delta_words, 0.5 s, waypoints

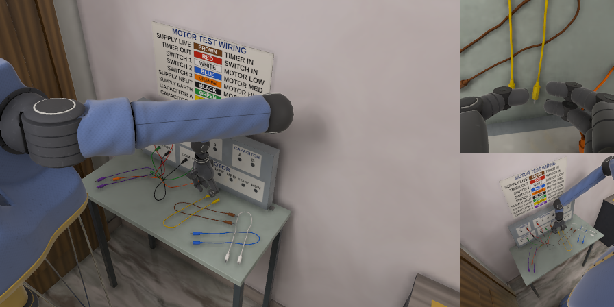R -67 1141 1214, 9 100 3, -66 3 75, 22, tips 0 -23 158, 15 22 160, -15 21 159. Camera 1178, 2 61 79, 100 -3 0

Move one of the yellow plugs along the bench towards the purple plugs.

R left 1 down 11 tipaway 0 open 1t500500500i500500500m500501501
